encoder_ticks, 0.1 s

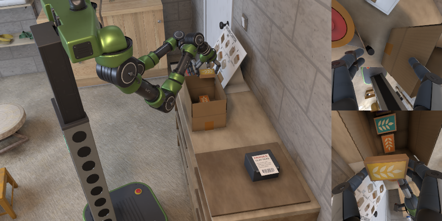R joints -27 33 96 -24 -94 -132, 634 38 240, 8 20 -98, -91 42 1, 79, tips 0 -48 145, 12 49 147, -12 48 147. L joints 13 30 74 71 -107 92, 641 183 149, 7 -48 -88, -8 -88 47, 99, tips 0 59 145, 12 -58 146, -12 -58 147. Torso joints 668. Base. Camera -179 -1281 1193, 30 73 -61, 90 -44 -8
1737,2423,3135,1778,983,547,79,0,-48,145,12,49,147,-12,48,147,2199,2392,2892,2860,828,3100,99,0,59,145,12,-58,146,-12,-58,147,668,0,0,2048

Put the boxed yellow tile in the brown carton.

1713,2427,3127,1780,990,503,64,0,-36,145,12,38,147,-12,39,147,2199,2392,2891,2860,829,3100,100,0,59,145,12,-58,147,-12,-58,147,669,0,0,2048
